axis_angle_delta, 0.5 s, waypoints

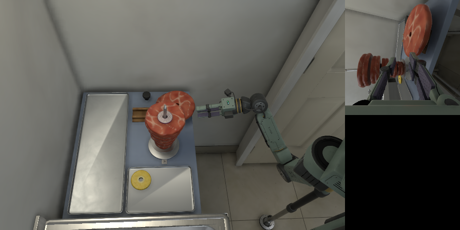R 702 -17 106, 72 63 -28, -11 -29 -95, 33. Base. Camera 388 591 1089, 33 -43 -84, -75 -66 4

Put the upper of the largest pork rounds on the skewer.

position: 1.8 -4.8 -4.1; rotation: 0.69 0.11 -0.71 13.0
base: 0.0 0.0 0.0
